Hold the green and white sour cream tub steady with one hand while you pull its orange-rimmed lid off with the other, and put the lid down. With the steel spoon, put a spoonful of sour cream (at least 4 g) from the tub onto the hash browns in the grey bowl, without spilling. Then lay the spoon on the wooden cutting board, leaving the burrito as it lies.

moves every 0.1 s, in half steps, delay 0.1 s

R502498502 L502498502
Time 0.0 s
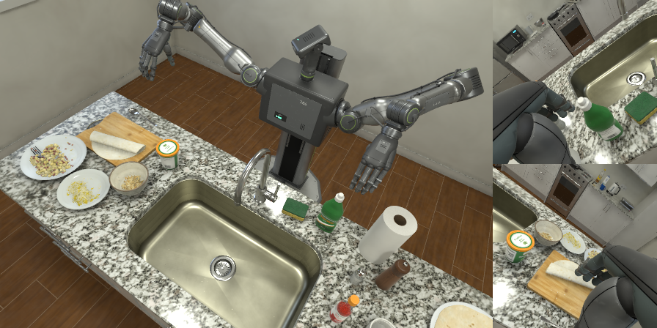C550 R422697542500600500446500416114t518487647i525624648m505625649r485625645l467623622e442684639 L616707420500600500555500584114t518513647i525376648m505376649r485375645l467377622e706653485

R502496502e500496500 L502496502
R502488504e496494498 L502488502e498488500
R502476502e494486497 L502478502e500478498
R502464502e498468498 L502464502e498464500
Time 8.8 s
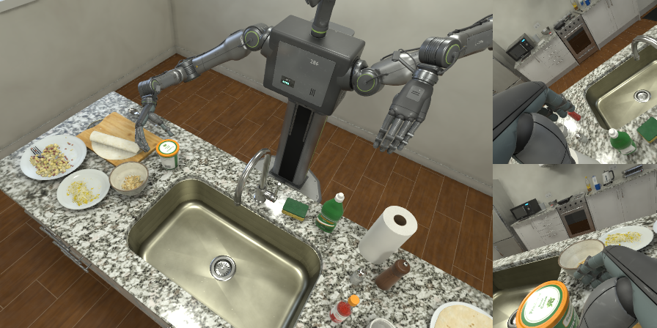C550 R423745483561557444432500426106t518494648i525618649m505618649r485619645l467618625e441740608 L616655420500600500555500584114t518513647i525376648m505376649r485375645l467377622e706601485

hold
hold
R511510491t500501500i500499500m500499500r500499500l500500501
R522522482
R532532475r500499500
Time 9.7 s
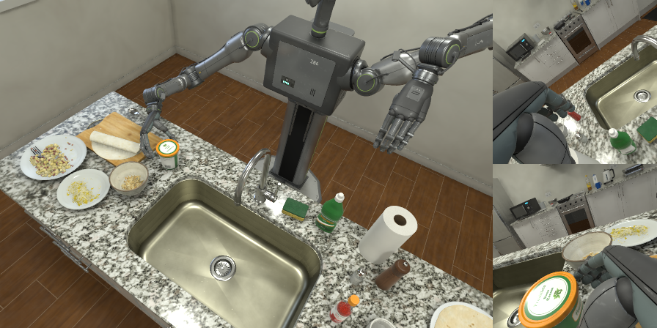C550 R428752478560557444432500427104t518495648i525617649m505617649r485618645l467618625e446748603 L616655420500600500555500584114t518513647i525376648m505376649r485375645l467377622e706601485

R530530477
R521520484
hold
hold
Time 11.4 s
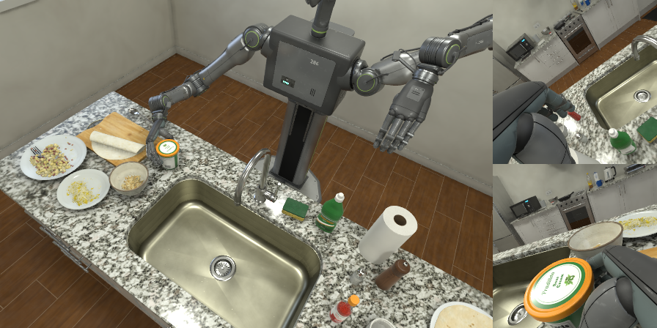C550 R434758474560557444432500427079t518506648i525603649m505603649r485603645l468606630e452754598 L616655420500600500555500584114t518513647i525376648m505376649r485375645l467377622e706601485

Rt500499500m500499500r500495500l500496500
Rt500509500i500494500m500498500l500497500
Rt501520499i500488500m500495499
Rt501528497i500485499m500493499
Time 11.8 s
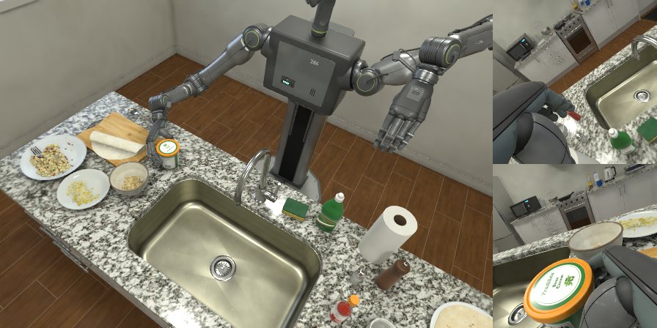C550 R434757474560557444432500426077t518508648i525603649m505601649r485597645l468600630e452754598 L616655420500600500555500584114t518513647i525376648m505376649r485375645l467377622e706601485

Rm500492499
Rt502527497i499483499m500489499r500497500l500497500
Rr500496500l500496500
hold
Rt502527497r500497500
hold
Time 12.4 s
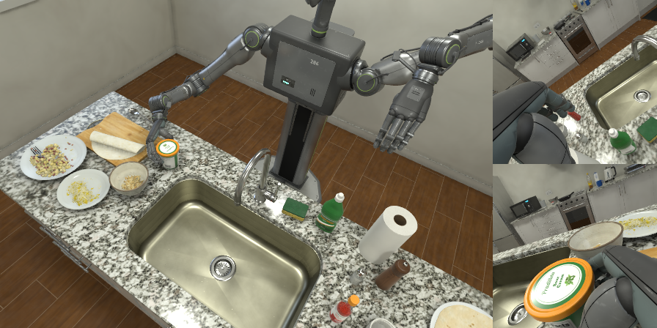C550 R434758474560557444432500426070t518511648i525599649m505599649r485595645l468596630e452754598 L616655420500600500555500584114t518513647i525376648m505376649r485375645l467377622e706601485

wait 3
R498498502
hold
hold
Rt500528496r500497500
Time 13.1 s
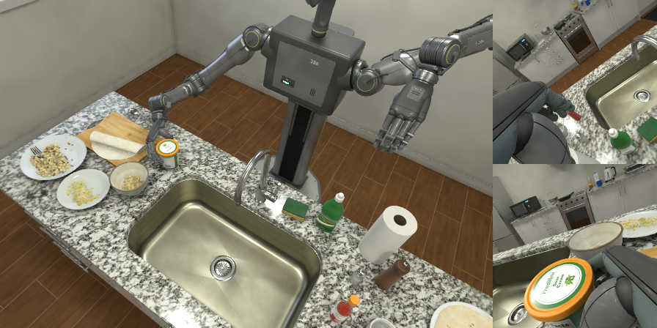C550 R433757474560557444432500426070t519511648i525599649m505598649r485594645l468596630e452754598 L616655420500600500555500584114t518513647i525376648m505376649r485375645l467377622e706601485

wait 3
Li501500500r500510501l500502501
Li502500500m501500500r500544495l502524508
Li503500500m502500500r502573464l506560497
Lm503500500r503561440l509572465
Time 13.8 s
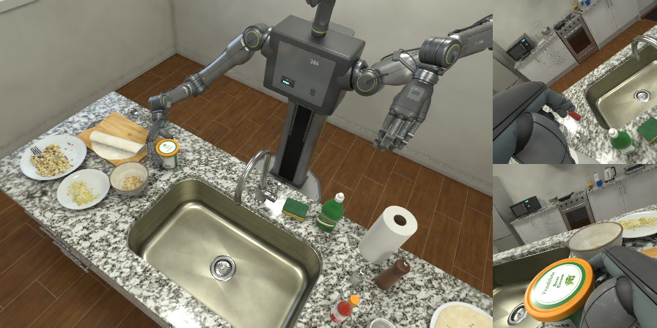C550 R433757474560557444432500426070t518511648i525599649m505598649r485594645l468596630e452754598 L616655420500600500555500584114t518513647i527376649m505376649r485407643l468393629e706601485

Lm502500500r502529448l506546443
Lr501505474l502515457
Ll500499480
Lr501500497
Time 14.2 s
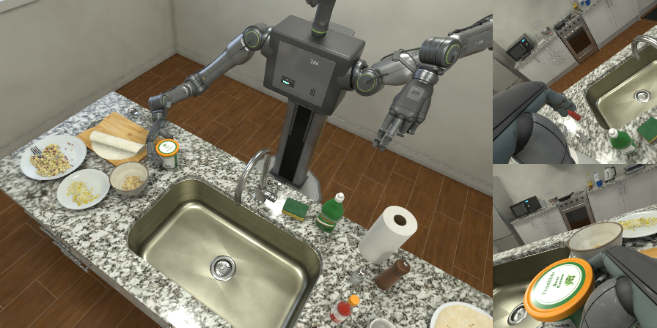C550 R433757474560557444432500426070t518511648i524599649m505598649r485594645l468596630e452754598 L616655420500600500555500584114t518513647i528376648m508376649r488453584l474454575e706601485

Lr500500497l500499497
Lr500500497
L504500502
L506500499500502502500r500499498
L506500497500504502500
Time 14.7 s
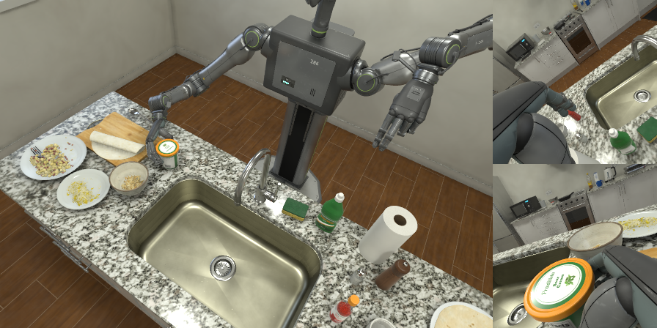C550 R433757474560557444432500426070t518511648i525599649m505598649r485594645l468596630e452754598 L616655420500600500555500584114t518513647i528376648m508376649r488453581l474453571e706601485

L507500493500506502500
L509500491500506502500
L509502491500508502500r500500499
L511502491500508502500
